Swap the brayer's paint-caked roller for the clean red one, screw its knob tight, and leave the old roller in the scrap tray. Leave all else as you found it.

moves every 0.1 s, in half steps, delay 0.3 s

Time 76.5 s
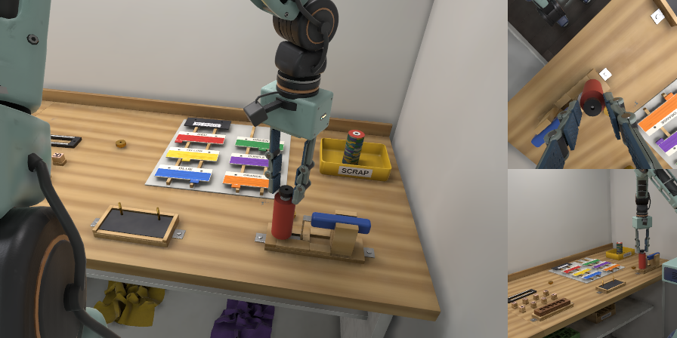C536 R519600376500600500418500558037e459478337

R500500500500398500500
R500500500500392500500
R500498500500392500500
R500498500500392500500
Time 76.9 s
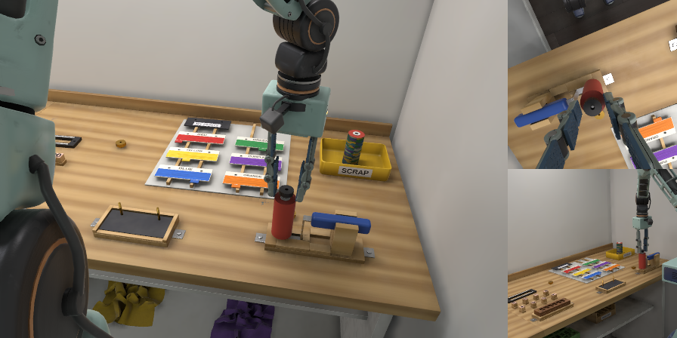C536 R519600376500600500400500507037e465475334

R500500500500394500500
R500500500500392502500
R500500500500392502500
R500500500500392500500
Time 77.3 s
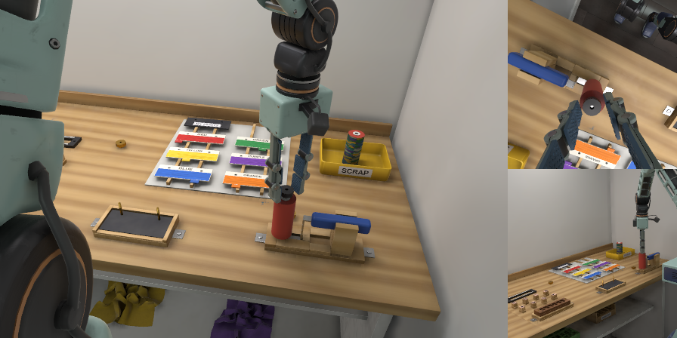C536 R519600376501600500427500431037e471473330

R500500500500390500500
R500500500500392500500
R500498500500392500500
R500500500500394500500
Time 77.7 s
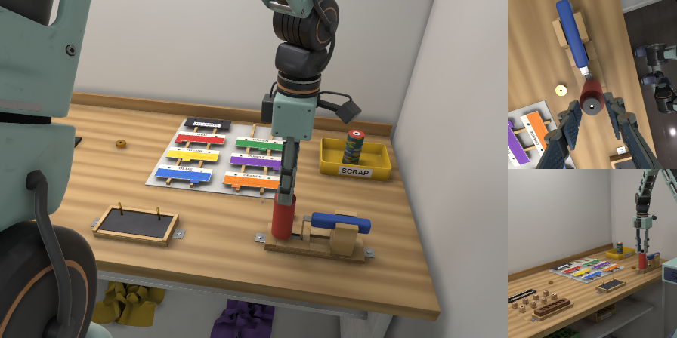C536 R519600376500600500500500400037e477471326

R500500500500390500500
R500500500500392500500
R500500500500394500500
R500500500500392500500
